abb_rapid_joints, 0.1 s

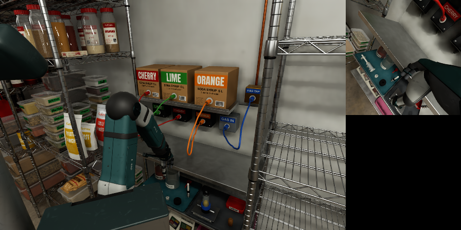R joints 35 12 133 0 0, 435 -243 850, -3 2 -100, 82 -57 -4, 63, tips 15 8 124, 24 86 126, 6 86 125. Torso joints 526. Base. Camera -401 -65 1513, 90 -24 -37, -28 -96 -4
MoveAbsJ [34.9,12.3,133.0,0.0,0.2], vmax, fine, tool0;
g_MoveTo 62.5;
Set_thumb [15.2,8.1,124.2];
Set_index [23.9,85.6,125.6];
Set_middle [6.4,85.5,125.3];
Set_torso [525.7];
Set_base [0.0,0.0,0.0];

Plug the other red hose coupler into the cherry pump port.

Stop;
